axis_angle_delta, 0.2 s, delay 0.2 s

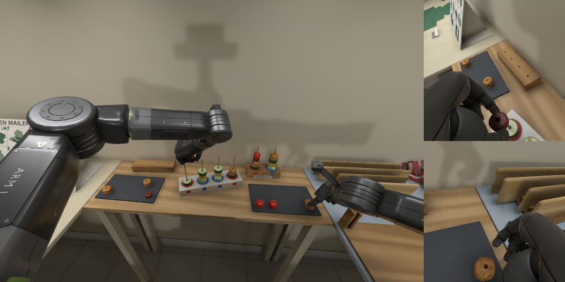R 521 -292 62, 21 27 -94, 78 -62 0, 35, tips 15 12 124, 15 81 126, 6 44 74, -10 41 66, -21 39 59. L 535 163 181, 34 1 -94, 1 -100 -1, 12, tips 15 -27 124, 15 -64 126, 7 -44 68, -10 -40 61, -21 -39 55. Base. Camera 88 12 549, 83 14 -54, 16 -99 0

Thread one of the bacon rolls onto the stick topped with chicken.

right position: 0.0 -0.1 -0.1; rotation: -0.61 -0.79 -0.03 0.1; thumb: 0.0 0.0 0.0; index: 0.0 0.0 0.0; middle: 0.0 0.0 0.0; ring: 0.0 0.0 0.0; little: 0.0 0.0 0.0
left position: 3.3 -10.0 0.0; rotation: -0.05 -0.05 -1.00 8.4; gripper: 0.0; thumb: 0.1 -0.7 -0.1; index: 0.1 0.7 -0.2; middle: 0.0 0.0 -0.2; ring: 0.0 -0.1 -0.2; little: 0.0 0.0 -0.1
base: 0.0 0.0 0.0
